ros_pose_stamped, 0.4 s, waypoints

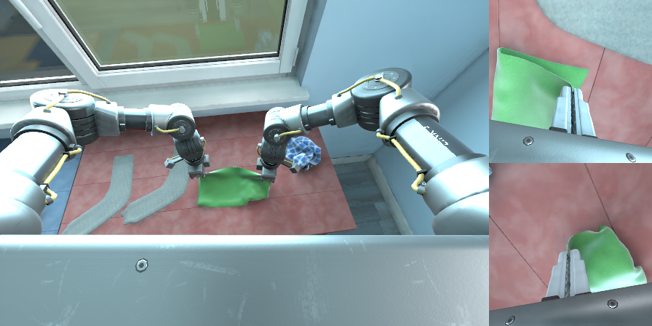R 443 -88 837, 0 0 -100, -99 15 0, 3. L 456 168 841, 0 0 -100, 99 10 0, 3. Base. Head 0 61. Camera 116 0 1549, 48 0 -88, 0 -100 0
right_pose: {position: {x: 0.4433, y: -0.0878, z: 0.8374}, orientation: {x: 0.651, y: -0.759, z: 0.000, w: 0.001}}
right_gripper: {position: 0.0026}
left_pose: {position: {x: 0.4556, y: 0.1679, z: 0.8408}, orientation: {x: 0.670, y: 0.743, z: 0.001, w: 0.001}}
left_gripper: {position: 0.0025}
base: {forward: 0.0000, left: 0.0000, turn_left: 0.000}
head: {pan: 0.001, tilt: 1.071}

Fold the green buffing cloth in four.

right_pose: {position: {x: 0.4564, y: -0.0866, z: 0.8706}, orientation: {x: 0.651, y: -0.759, z: 0.000, w: 0.001}}
right_gripper: {position: 0.0000}
left_pose: {position: {x: 0.4672, y: 0.1705, z: 0.8739}, orientation: {x: 0.669, y: 0.744, z: 0.000, w: 0.001}}
left_gripper: {position: 0.0005}
head: {pan: -0.001, tilt: 1.071}
